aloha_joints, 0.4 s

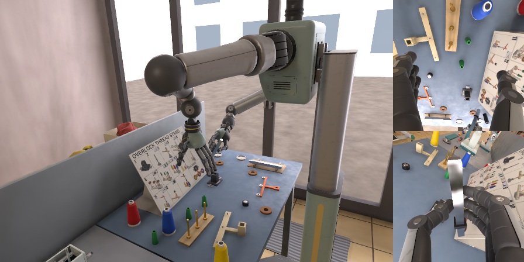R joints 29 41 -57 77 -56 34 65, 421 -72 162, -12 94 -33, 83 28 48, 10, tips 0 -14 144, 23 13 146, 0 13 146, -23 13 146. L joints 81 69 -104 136 -77 -18 -24, 322 295 248, -1 0 -100, 100 1 -1, 126, tips 0 76 145, 23 -74 147, 0 -74 147, -23 -74 147. Torso joints 926. Base. Camera -169 1039 701, 51 -80 -33, -85 -52 -5
[1.405, 1.200, -1.810, 2.373, -1.337, -0.320, -0.419, 1.00, 0.000, 0.076, 0.145, 0.023, -0.074, 0.147, 0.000, -0.074, 0.147, -0.023, -0.074, 0.147, 0.498, 0.723, -1.001, 1.353, -0.971, 0.593, 1.139, 0.08, 0.000, -0.014, 0.144, 0.023, 0.013, 0.146, 0.000, 0.013, 0.146, -0.023, 0.013, 0.146, 0.926, 0.000, 0.000, 0.000]

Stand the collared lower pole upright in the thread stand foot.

[1.406, 1.201, -1.810, 2.373, -1.337, -0.319, -0.419, 1.00, 0.000, 0.076, 0.145, 0.023, -0.074, 0.147, 0.000, -0.074, 0.147, -0.023, -0.074, 0.147, 0.374, 0.672, -0.884, 1.393, -0.947, 0.570, 1.416, 0.00, 0.000, 0.007, 0.133, 0.023, 0.000, 0.141, 0.000, 0.000, 0.141, -0.023, 0.000, 0.140, 0.926, 0.000, 0.000, 0.000]
